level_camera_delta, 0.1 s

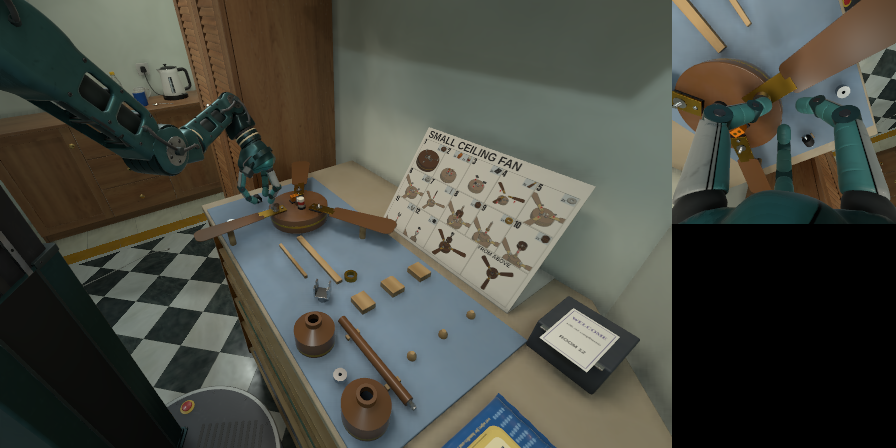R -216 454 776, 0 100 0, -86 0 51, 34, tips 0 -26 152, 22 12 152, -22 13 153. Base. Camera 566, -1 58 81, 100 2 0

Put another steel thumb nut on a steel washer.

R449518507500484500499i500500500m500500500 B500500500
